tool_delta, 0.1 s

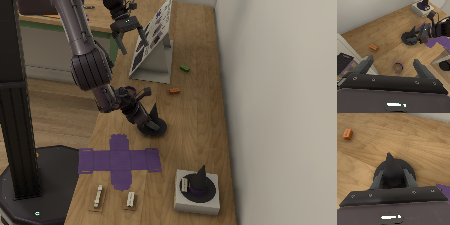R 63 941 1085, 64 71 31, 44 0 -90, 51. L -36 761 1331, 51 71 -49, -69 0 -73, 110. Base. Camera 965, 8 63 77, 99 -13 0

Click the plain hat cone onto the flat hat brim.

R497500503500500500494 L500500500 B500500500
